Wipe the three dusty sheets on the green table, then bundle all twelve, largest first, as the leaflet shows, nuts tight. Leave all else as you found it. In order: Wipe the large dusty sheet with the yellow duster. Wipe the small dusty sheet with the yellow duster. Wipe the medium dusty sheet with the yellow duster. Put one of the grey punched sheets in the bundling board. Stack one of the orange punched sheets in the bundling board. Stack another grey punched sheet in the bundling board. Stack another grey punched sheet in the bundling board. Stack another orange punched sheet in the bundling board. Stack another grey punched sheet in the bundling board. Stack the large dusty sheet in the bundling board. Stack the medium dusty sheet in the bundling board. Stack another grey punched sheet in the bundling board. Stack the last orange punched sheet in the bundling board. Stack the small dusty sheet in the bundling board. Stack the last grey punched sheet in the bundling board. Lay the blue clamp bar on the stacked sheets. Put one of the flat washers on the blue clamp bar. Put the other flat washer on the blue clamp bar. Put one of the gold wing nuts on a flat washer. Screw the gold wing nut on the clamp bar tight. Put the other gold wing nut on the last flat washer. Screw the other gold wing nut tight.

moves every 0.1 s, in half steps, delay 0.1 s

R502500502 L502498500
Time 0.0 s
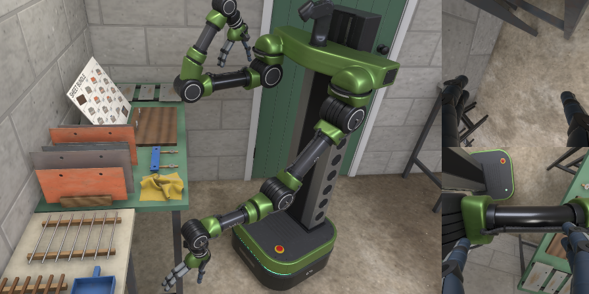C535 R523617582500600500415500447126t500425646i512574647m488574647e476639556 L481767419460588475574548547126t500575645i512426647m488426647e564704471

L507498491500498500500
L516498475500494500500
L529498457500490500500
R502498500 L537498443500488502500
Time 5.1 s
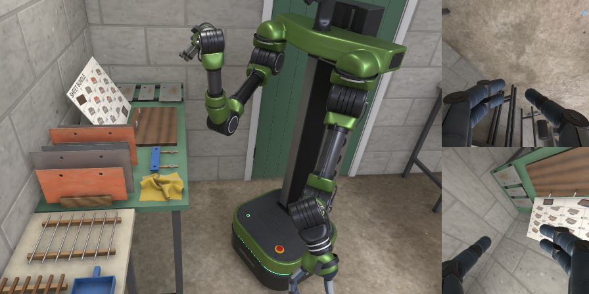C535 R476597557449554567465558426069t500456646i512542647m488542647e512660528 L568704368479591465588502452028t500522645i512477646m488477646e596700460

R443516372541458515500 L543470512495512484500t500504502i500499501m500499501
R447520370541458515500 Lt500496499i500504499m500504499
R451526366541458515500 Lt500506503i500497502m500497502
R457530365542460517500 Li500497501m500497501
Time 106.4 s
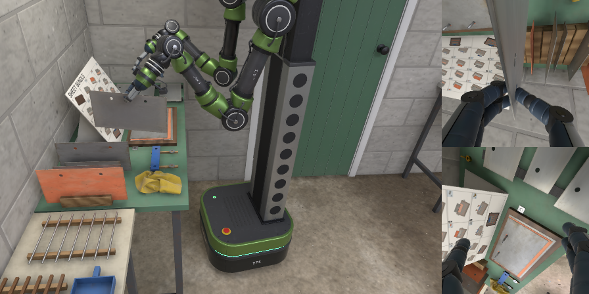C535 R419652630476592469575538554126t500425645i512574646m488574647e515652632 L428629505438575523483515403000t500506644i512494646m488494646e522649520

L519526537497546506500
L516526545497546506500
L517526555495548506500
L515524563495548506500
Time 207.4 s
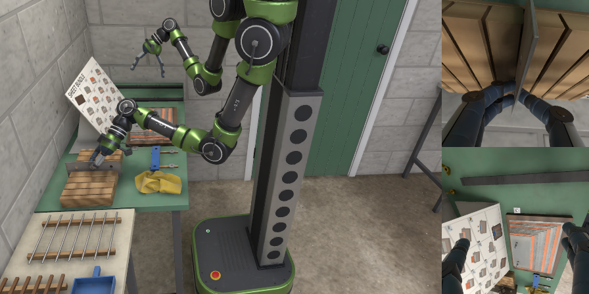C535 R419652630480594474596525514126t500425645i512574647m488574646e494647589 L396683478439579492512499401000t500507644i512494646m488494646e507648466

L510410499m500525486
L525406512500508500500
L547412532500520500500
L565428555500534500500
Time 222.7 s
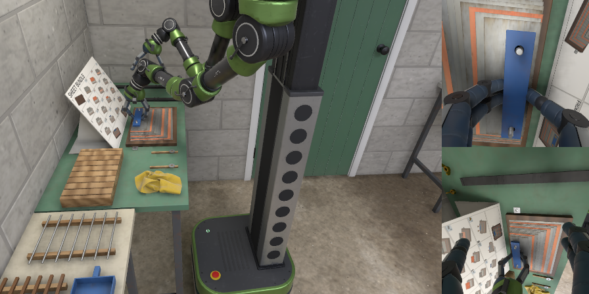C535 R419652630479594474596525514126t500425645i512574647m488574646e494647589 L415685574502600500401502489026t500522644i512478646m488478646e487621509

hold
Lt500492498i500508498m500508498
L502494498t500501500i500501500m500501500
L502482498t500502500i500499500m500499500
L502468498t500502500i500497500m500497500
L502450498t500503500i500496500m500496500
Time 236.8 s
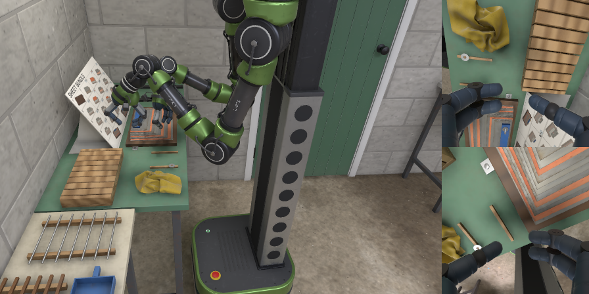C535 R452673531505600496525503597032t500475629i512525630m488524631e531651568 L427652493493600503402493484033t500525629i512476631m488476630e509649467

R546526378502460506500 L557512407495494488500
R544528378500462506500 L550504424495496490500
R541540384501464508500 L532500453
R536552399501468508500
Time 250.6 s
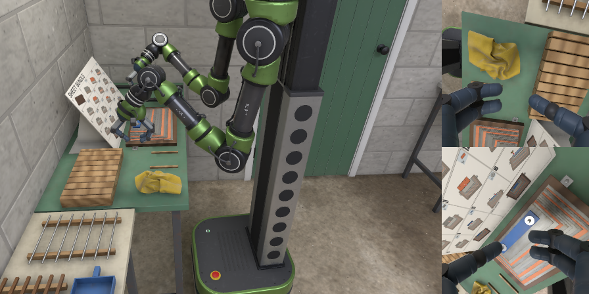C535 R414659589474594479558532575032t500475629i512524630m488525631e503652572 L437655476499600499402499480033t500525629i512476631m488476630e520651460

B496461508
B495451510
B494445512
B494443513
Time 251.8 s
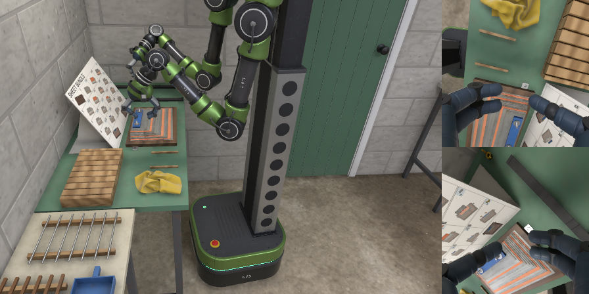C535 R405660627476594477553532579032t500475629i512524630m488525631e495652616 L435654516500600499404499473033t500525629i512476631m488476630e519652505

R502500502
L500498506500500500500
L502498504
hold
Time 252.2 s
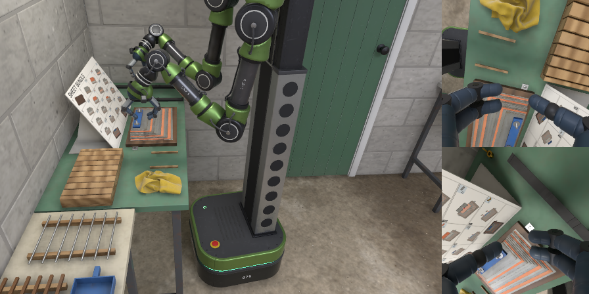C535 R405660626476594477553532579032t500475629i512524630m488525631e495652615 L435655515500600499404499473033t500525629i512476631m488476630e519651505

hold
hold
hold
hold
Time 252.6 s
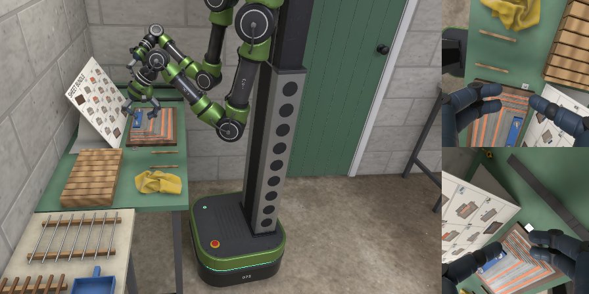C535 R405659626476594477553532579032t500475629i512524630m488525631e495652616 L435654516500600500404499473033t500525629i512476631m488476630e519652505

R498500502
R479508514502504498500
R456516528504506496500
R429526544507510491500
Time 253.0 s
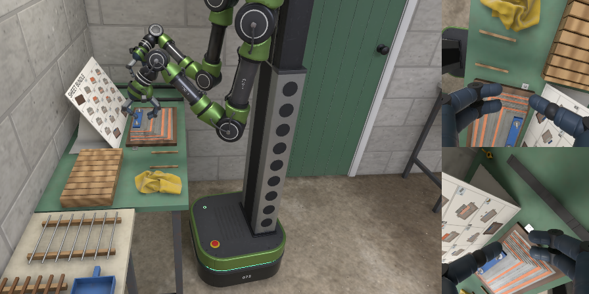C535 R404660627476594478553532578032t500475629i512524630m488525631e494651616 L435654516500600499404499473033t500525629i512476631m488476630e519652505

R410534554509512489500
R398538557511514487500
R392538555511514487500
R390536549513512485500
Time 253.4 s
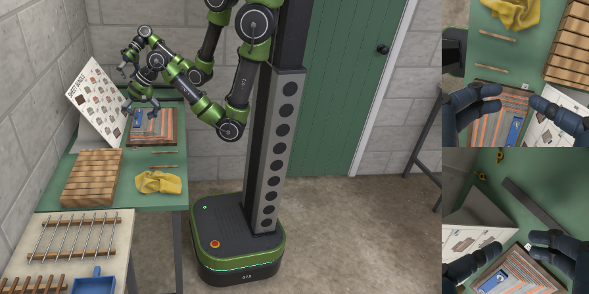C535 R390666636481597483560525576032t500475629i512524630m488525631e482648622 L435655516500600499404499473033t500525629i512476631m488476630e519652505

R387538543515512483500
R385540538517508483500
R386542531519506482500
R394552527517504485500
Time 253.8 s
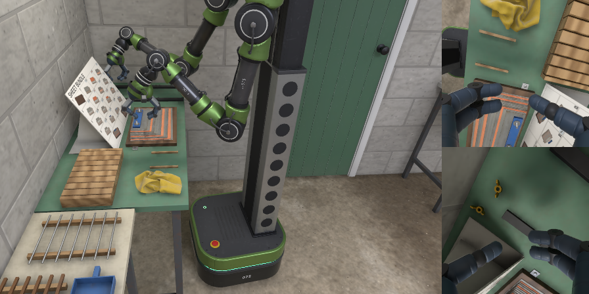C535 R370673644491599491567513573032t500475629i512524630m488525631e464640628 L435654516500600499404499473033t500525629i512476631m488476630e519652505

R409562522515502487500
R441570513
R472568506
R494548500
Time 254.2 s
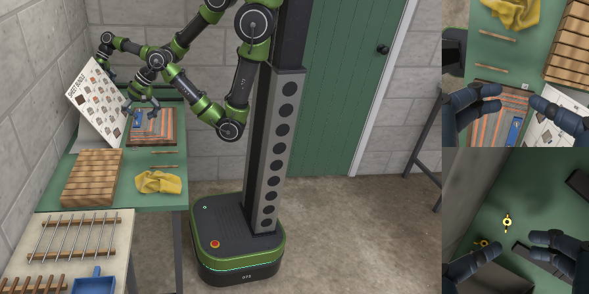C535 R354684649500600499569500573032t500475629i512524630m488525631e447628632 L435655516500600499404499473033t500525629i512476631m488476630e519652505

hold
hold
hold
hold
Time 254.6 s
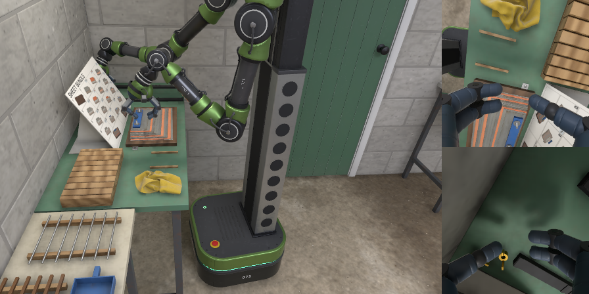C535 R353690649500600500569500573032t500475629i512524630m488525631e446627632 L436654516500600499404499473033t500525629i512476631m488476630e519652505

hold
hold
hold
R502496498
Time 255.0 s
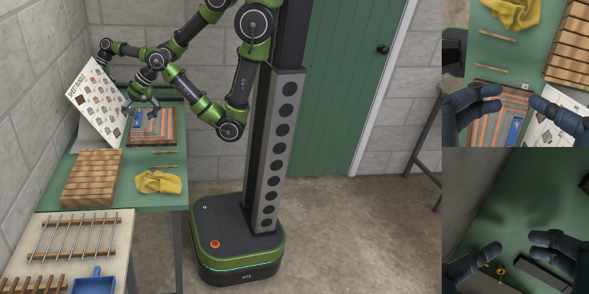C535 R353690649500600500569500573032t500475629i512524630m488525631e446627632 L435654516500600499404499473033t500525629i512476631m488476630e519652505

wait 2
R518484495504496500500t500491501i500509501m500508501
R531474487508490501500t500483513i500517513m500516513
R531464463512482499500t500481516i500516515m500515514
R521464444512478495500
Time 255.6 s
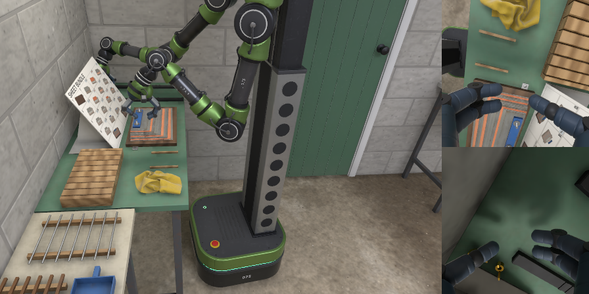C535 R355688648500600502567499574047t500467633i512532634m488532635e448630631 L435655516500600499404499473033t500525629i512476631m488476630e519652505

R499472440507478489500t500493505i500506505m500507505
R484482451505482488500
R484490471501488492500
R493496487
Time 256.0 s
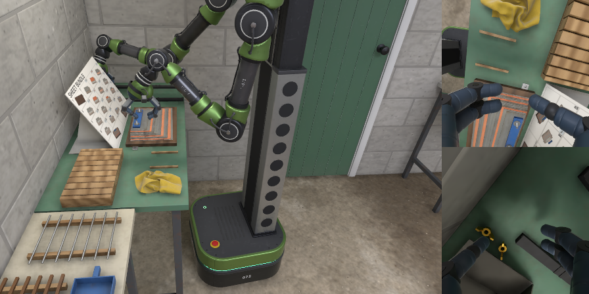C535 R356683639503600507557492582074t500454645i512544646m488545646e447630626 L436654516500600499404499473033t500525629i512476631m488476630e519652505

hold
hold
hold
hold
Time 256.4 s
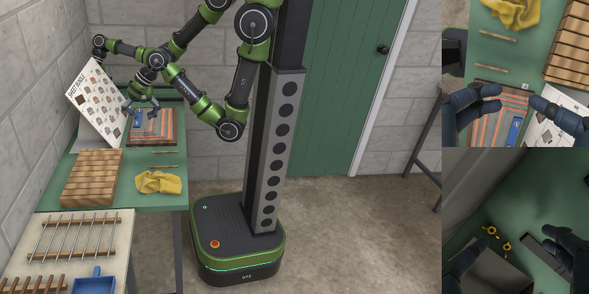C535 R355683638505600507555491583075t500453645i512545646m488546646e445628626 L435654516500600499404499473033t500525629i512476631m488476630e519652505

R504516500
R506532501
R506540501
R506534500
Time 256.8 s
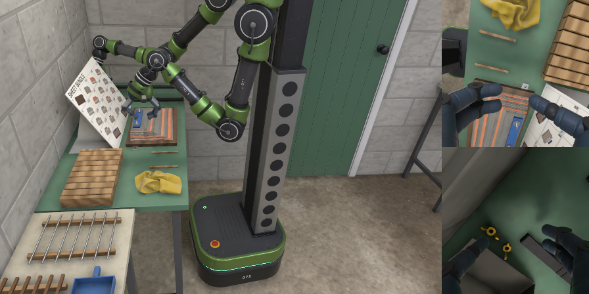C535 R355686638505600507555491583075t500453645i512545646m488546646e446628626 L435655516500600499404499473033t500525629i512476631m488476630e519652505

R504528500
R504524500
R502516500
hold
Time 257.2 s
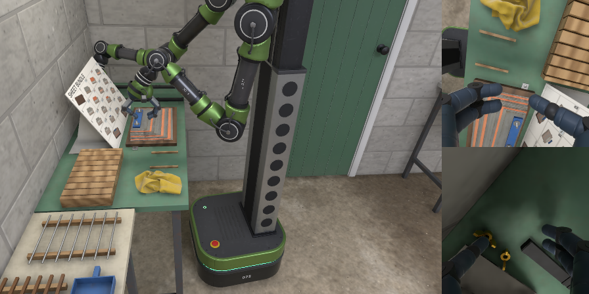C535 R355692638505600507555491583075t500453645i512545646m488546646e446629626 L435654516500600499404499473033t500525629i512476631m488476630e519652505

hold
hold
R506500505
R512500519t500500501
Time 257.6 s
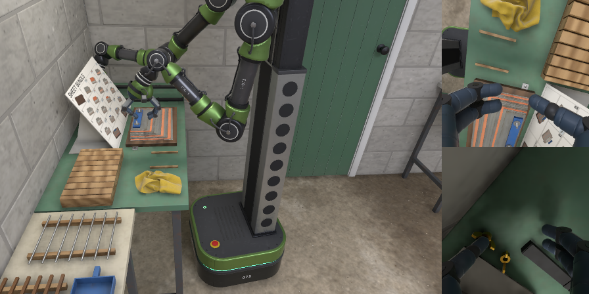C535 R355692638504600507555492583075t500453645i512545646m488546646e446628626 L436654516500600499404499473033t500525629i512476631m488476630e519652505

R515500531
R517500539t500502501
R519500541502500498500
R519500541t500503500
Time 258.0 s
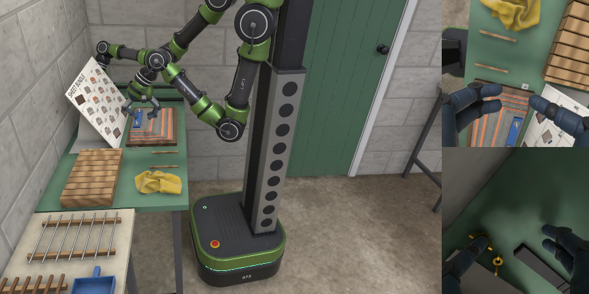C535 R357692642504600507555492583077t500451646i512545646m488546646e447629628 L435654516500600500404499473033t500525629i512476631m488476630e519652505

R519502541t500503500
R519500541t500503500
R519500541t500503500
R519500541
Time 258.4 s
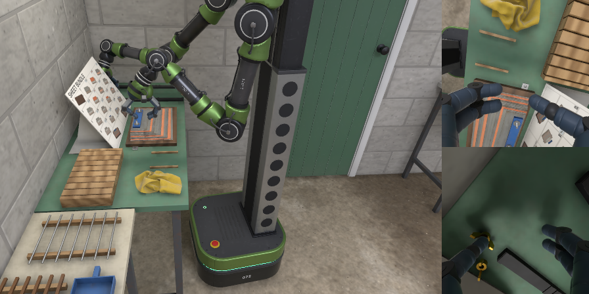C535 R360692649505600507555492583076t500453646i512545646m488546646e448629631 L435654516500600500404499473033t500525629i512476631m488476630e519652505

R517500533
hold
hold
hold
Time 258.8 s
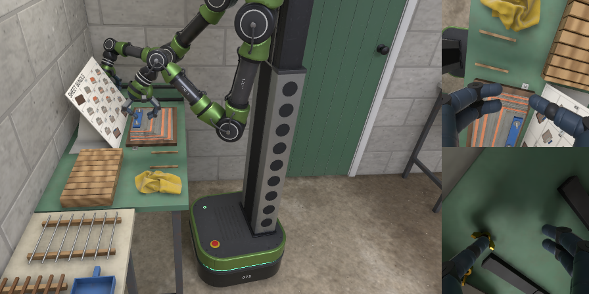C535 R362692655505600507555492583075t500453645i512545646m488546646e449629633 L435654516500600499404499473033t500525629i512476631m488476630e519652505

hold
R504484500t500509491i500490489m500491491
R504468500t500512485i500487484m500488486
R505456492498494502500t500512486i500488487m500487486
R506458479496486504500t500510491i500490493m500489491
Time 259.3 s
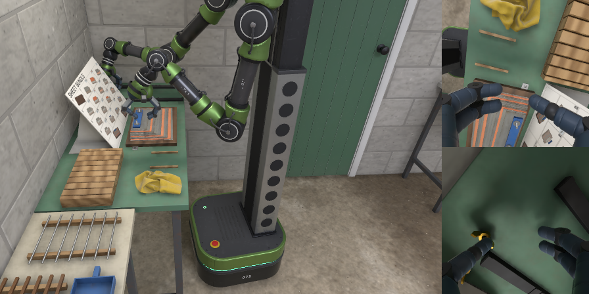C535 R362690655505600507555491583057t500462638i512535638m488537639e449629633 L435655516500600499404499473033t500525629i512476631m488476630e519652505

R499458468492476505500t500499500i500501500m500501500
R491460459490468505500t500502498i500498498m500499499
R476480456490466503500t500502499i500499499m500499499
R471506460492470503500t500506497i500495498m500495497
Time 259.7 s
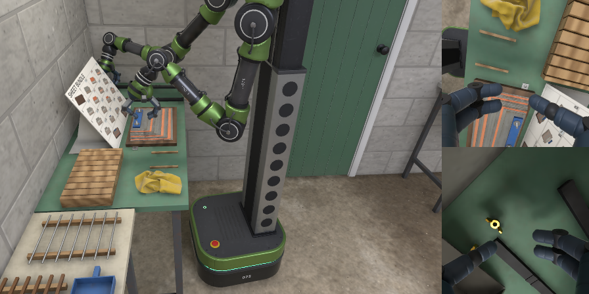C535 R362683651502600504545495589046t500468631i512530632m488531633e449630632 L436654516500600499404499473033t500525629i512476631m488476630e519652505

R476534472t500508497i500494499m500494498
R489546485t500508496i500494498m500494498
R500538494t500500501i500500501m500500501
Rt500501501i500499500m500499500
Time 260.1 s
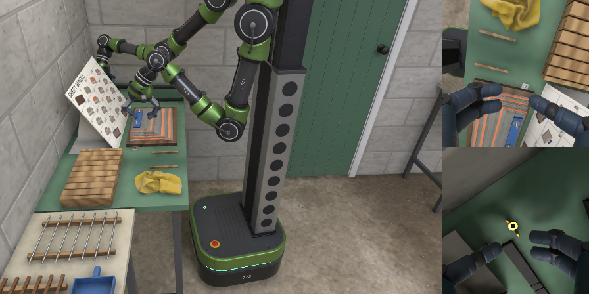C535 R357687646501600501532499595031t500476627i512524629m488525629e444625632 L435655516500600499404499473033t500525629i512476631m488476630e519652505

Rt500498502i500501501m500500501
hold
Rt500499501
Rt500499501
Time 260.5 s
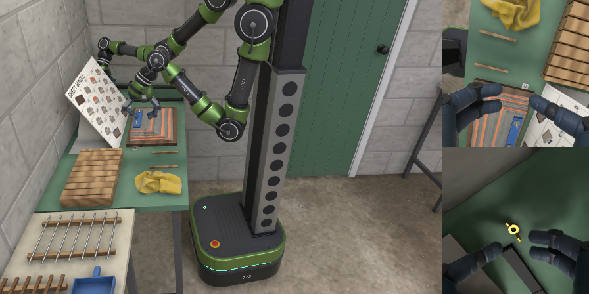C535 R357690646500600501533499595032t500475629i512524630m488525630e444625632 L435654516500600499404499473033t500525629i512476631m488476630e519652505

R498506498498498500500
R492524497
R488534497
R492536497
R498530498
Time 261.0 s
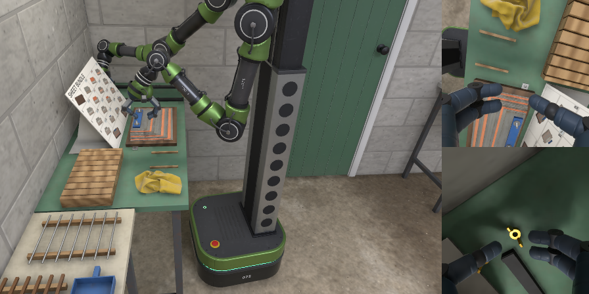C535 R356694645501600500532500595033t500474630i512524630m488525630e442623633 L435654516500600499404499473033t500525629i512476631m488476630e519652505

R502528498
R504522498
hold
hold
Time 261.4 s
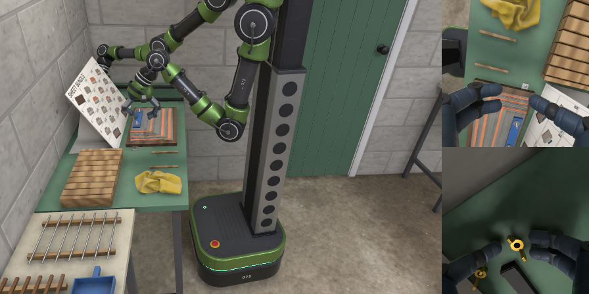C535 R355699645501600500532500595033t500474630i512524630m488525630e439620634 L435654516500600499404499473033t500525629i512476631m488476630e519652505

R504502500
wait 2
Rt500504500i500496500m500496500
Rm500495500
Rt500504500i500496500
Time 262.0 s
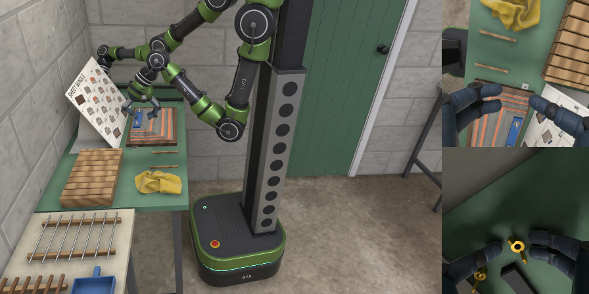C535 R355699645500600500532500595029t500476629i512523630m488523630e439620634 L435654516500600499404499473033t500525629i512476631m488476630e519652505

Rt500504500i500496500m500495500
Rt500504501i500496501m500495501
Rt500504501i500496501
Rt500504501i500495500m500495500
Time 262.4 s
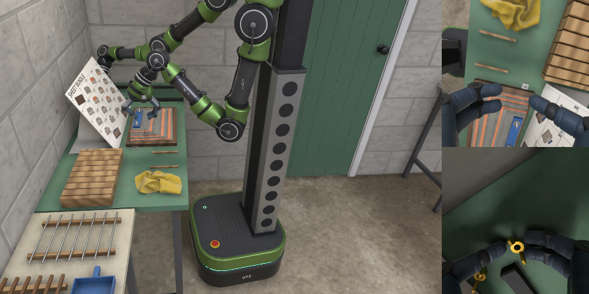C535 R355699645500600500532500595021t500480629i512519630m488518631e439620634 L435654516500600499404499473033t500525629i512476631m488476630e519652505

Rt500504501i500495500m500494500
Rt500505501i500495500m500494500
Rt500505500i500495500m500495500
Rt500499500i500495500m500500499
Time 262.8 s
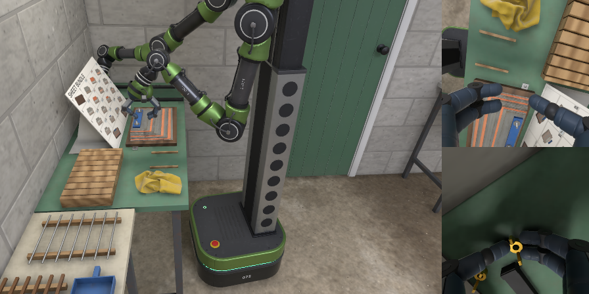C535 R355699645500600500532500595010t500485630i512513631m488512632e439620634 L435654516500600499404499473033t500525629i512476631m488476630e519652505

Ri500495500
Ri500495500
Rt500500501i500497500
Rt500502499i500500499m500498499
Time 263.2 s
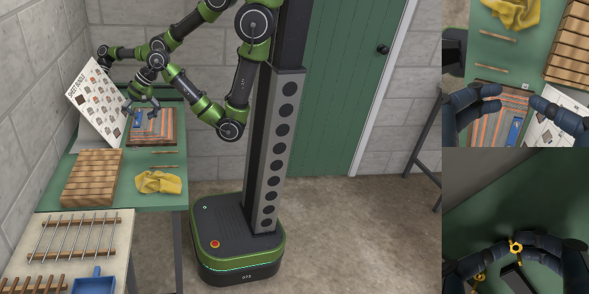C535 R355699645500600500532500595008t500485629i512508631m488513631e439620634 L435654516500600499404499473033t500525629i512476631m488476630e519652505

Rt500504498i500499498m500496498
Rt500506497i500498497m500495498
Rt500505498
Ri500498499
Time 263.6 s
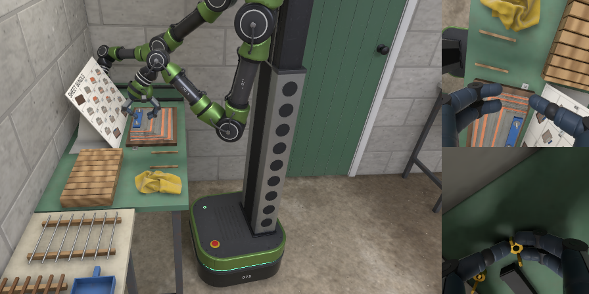C535 R355700645500600500532500595006t500486628i512507630m488512630e439620634 L435654516500600499404499473033t500525629i512476631m488476630e519652505

hold
hold
R502490498
R504478498
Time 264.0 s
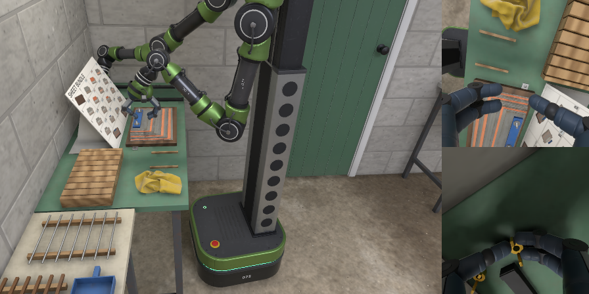C535 R355700645500600500532500595006t500487628i512507630m488512630e439620634 L435654516500600499404499473033t500525629i512476631m488476630e519652505

R506460500
R512446499498500502500
R534430497495504506500
R560422493491510509500
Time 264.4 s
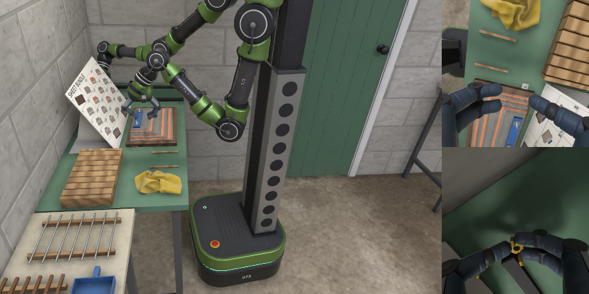C535 R356695645500600500532500595006t500487628i512507630m488512631e442623633 L435654516500600499404499473033t500525629i512476631m488476630e519652505

R589426487485518515500
R611434479482524520500
R626448466480528520500
R627456453479530518500
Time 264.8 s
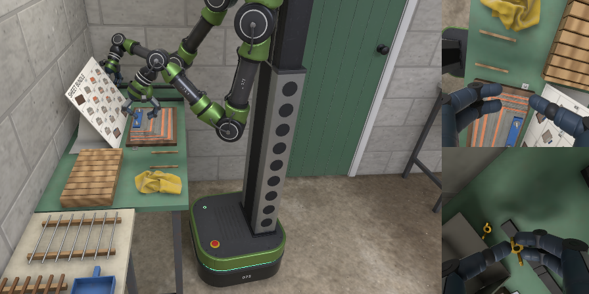C535 R371681643489599492541512590006t500487628i512507630m488512631e459637630 L435654516500600499404500473033t500525629i512476631m488476630e519652505

R621468436481530514500m500494497
R610476421485528507500
R598484404490522501500
R585488391496516496500
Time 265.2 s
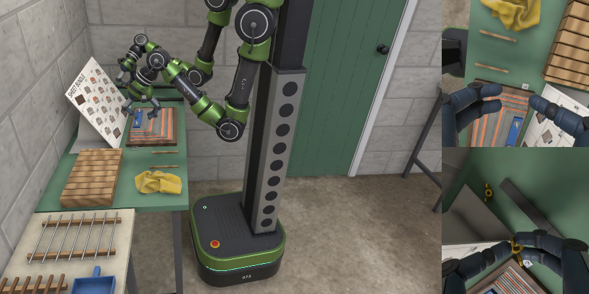C535 R390676632480597485555524580006t500487628i512507630m488512631e484649620 L436654516500600499404499473033t500525629i512476631m488476630e519652505

R575488383503512490500
R566484380509508485500
R560478379512504481500
R558474379514500479500
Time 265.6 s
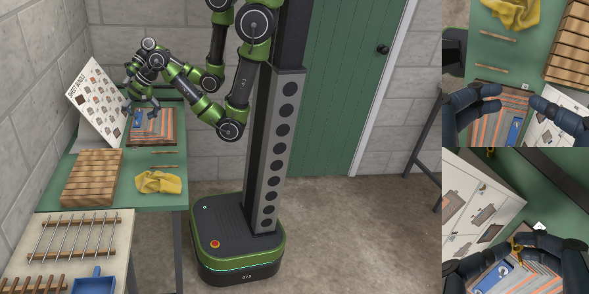C535 R403674612485598489562518577006t500487628i512507630m488512631e499652611 L435654516500600499404499473033t500525629i512476631m488476630e519651505

R555474383514498479500
R549478394514498479500
R536502423511498485500
R520526456507498491500
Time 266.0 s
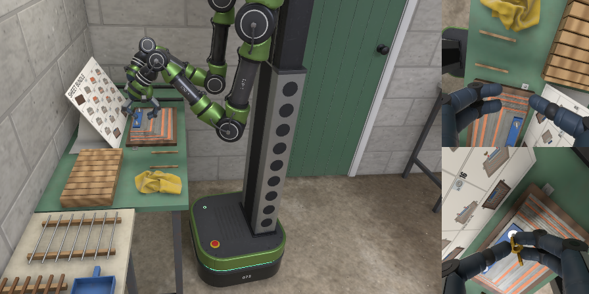C535 R412670593497600498562503578006t500487628i512507630m488512631e502652609 L435654516500600499404499473033t500525629i512476631m488476630e519651505

R511532483
hold
hold
hold
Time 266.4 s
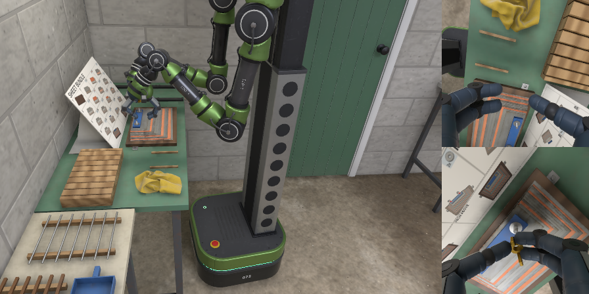C535 R414674589500600500562500578006t500487628i512507630m488512631e504652609 L435654516500600500404499473033t500525629i512476631m488476630e519652505

hold
hold
hold
R500500500
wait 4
R502502500500500498500
R502506500500500496500
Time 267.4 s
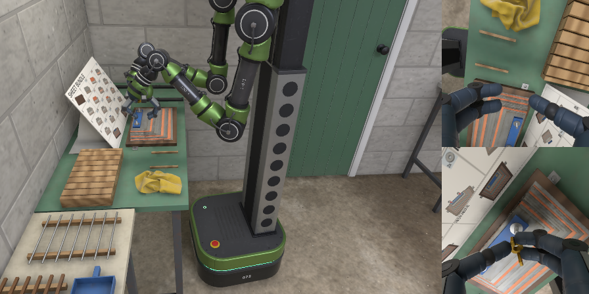C535 R413675589500600500562500579006t500487628i512507630m488512631e504652609 L435654516500600500404499473033t500525629i512476631m488476630e519652505

R502510500
R502512500502500496500
R502514500502500496500
R502512500502500496500t500503499i500498500m500494496
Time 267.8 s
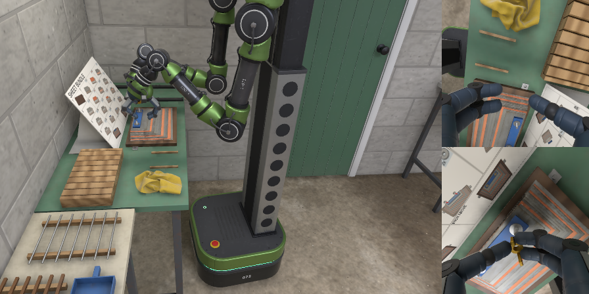C535 R413676589502600500562499579006t500487628i512507630m488512631e503652609 L435655516500600500404499473033t500525629i512476631m488476630e519652505

R502512500502500496500
R502512500502500496500
R502512500501500494500
R502512500
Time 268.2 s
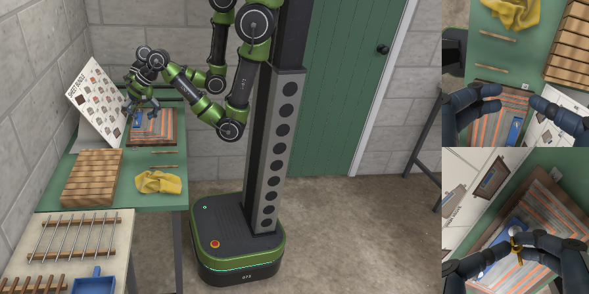C535 R413679589505600501562496578006t500486628i512507630m488512630e502652609 L435654516500600500404499473033t500525629i512476631m488476630e519652505

R502512500500500496500
R502514500
R502512500500500498500
R502512500
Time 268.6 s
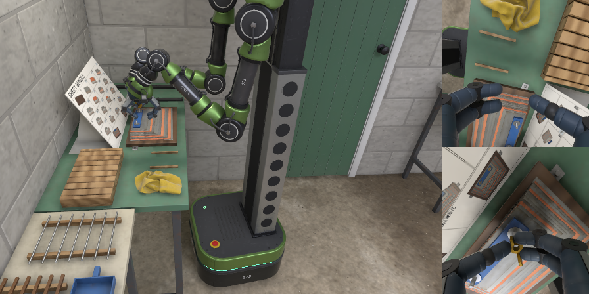C535 R414681589507600501562494578006t500486628i512507631m488512630e502652609 L435655516500600500404499473033t500525629i512476631m488476630e519652505

R502512500
R502512500
R502514500
R502518500
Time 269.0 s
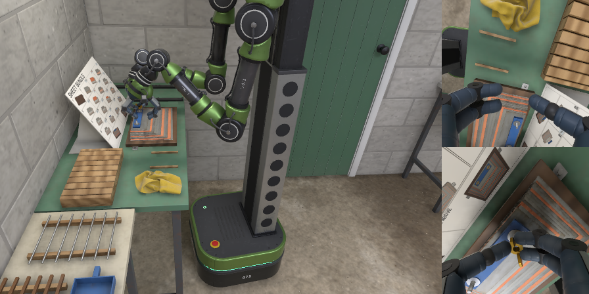C535 R414683589508600501562494578005t500487628i512507630m488512630e502652609 L436654516499600500404499473033t500525629i512476631m488476630e519651505

R500498500
hold
hold
R502496500
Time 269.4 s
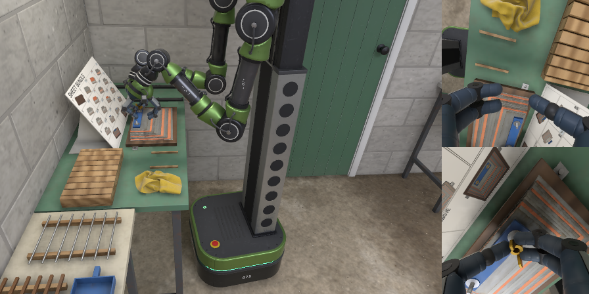C535 R414684589508600501562494579005t500486628i512507630m488511629e502652609 L436655516499600500404499473033t500525629i512476631m488476630e519652505

hold
hold
hold
R502500500i500499499m500495498
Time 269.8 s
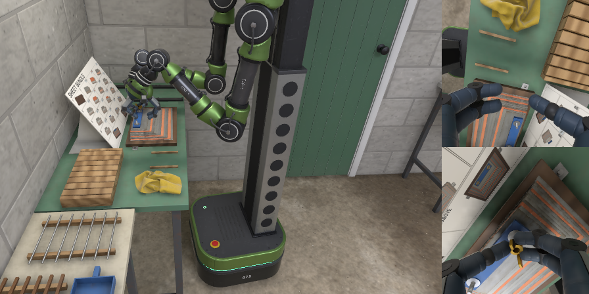C535 R413683589508600501562494578005t500486629i512507630m488512629e502652609 L435654516500600500404499473033t500525629i512476631m488476630e519652505

R502502502
hold
R502504500
hold
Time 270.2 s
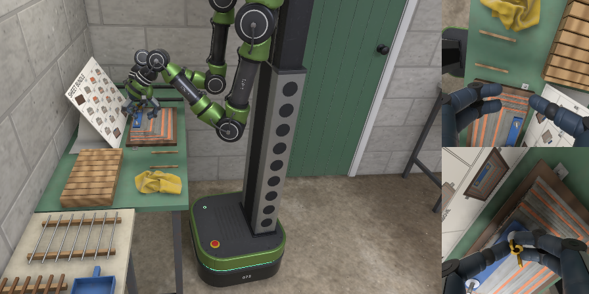C535 R413684589508600501562494578005t500486629i512507630m488512629e502652609 L435655516500600500404499473033t500525629i512476631m488476630e519652505

R502504500
R504504500
hold
R504502500
